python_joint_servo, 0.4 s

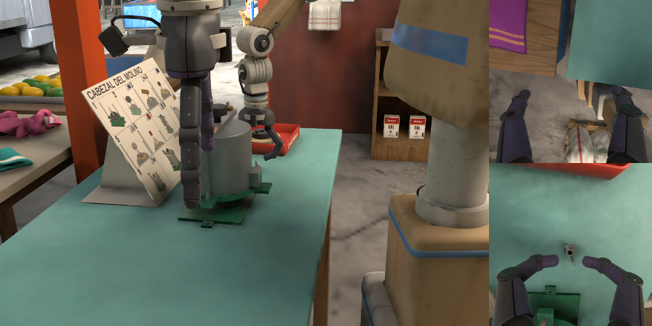R joints 78 53 -125 78 -44 1 -51, 346 -464 28, 0 0 -100, -98 19 0, 33, tips 0 -25 130, 0 25 130. L joints 121 44 -115 101 -83 21 -126, 392 338 329, 0 0 -100, 0 -100 0, 126, tips 0 75 146, 0 -74 147. Torso joints 602. Base. Camera 327 846 522, 4 -93 -36, -100 -3 -3
right.servo_j([1.357, 0.933, -2.186, 1.368, -0.768, 0.013, -0.892])
right.gripper.move(0.033)
right.move_thumb(0.000, -0.025, 0.130)
right.move_index(0.000, 0.025, 0.130)
left.servo_j([2.120, 0.760, -2.008, 1.766, -1.449, 0.368, -2.198])
left.gripper.move(0.126)
left.move_thumb(0.000, 0.075, 0.146)
left.move_index(0.000, -0.074, 0.147)
torso.move(0.602)
base.move(0.000, 0.000, 0.000)

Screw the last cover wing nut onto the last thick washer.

right.servo_j([1.261, 0.870, -2.182, 1.256, -0.696, 0.037, -0.905])
